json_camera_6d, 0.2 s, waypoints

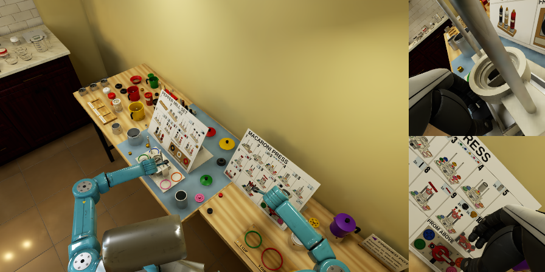R 324 292 1110, 0 67 75, 76 -48 43, 27, tips 15 26 125, 24 68 126, 6 68 126. L -297 192 1394, 7 61 79, 65 57 -50, 18, tips 16 -30 125, 24 -63 126, 7 -63 125. Base. Camera 1199, 0 -67 -75
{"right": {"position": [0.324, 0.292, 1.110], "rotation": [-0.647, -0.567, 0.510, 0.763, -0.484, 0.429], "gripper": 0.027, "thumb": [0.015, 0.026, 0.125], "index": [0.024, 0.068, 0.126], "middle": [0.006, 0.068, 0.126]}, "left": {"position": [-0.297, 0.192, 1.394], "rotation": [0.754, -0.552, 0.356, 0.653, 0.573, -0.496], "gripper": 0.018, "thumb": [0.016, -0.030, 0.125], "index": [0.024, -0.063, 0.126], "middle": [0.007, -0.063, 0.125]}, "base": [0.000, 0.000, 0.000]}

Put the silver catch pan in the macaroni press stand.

{"right": {"position": [0.324, 0.291, 1.108], "rotation": [-0.647, -0.567, 0.510, 0.763, -0.484, 0.429], "gripper": 0.027, "thumb": [0.015, 0.026, 0.125], "index": [0.024, 0.068, 0.126], "middle": [0.006, 0.068, 0.126]}, "left": {"position": [-0.297, 0.192, 1.394], "rotation": [0.754, -0.553, 0.354, 0.653, 0.573, -0.496], "gripper": 0.006, "thumb": [0.016, -0.029, 0.125], "index": [0.024, -0.063, 0.126], "middle": [0.007, -0.063, 0.125]}, "base": [0.000, 0.000, 0.000]}
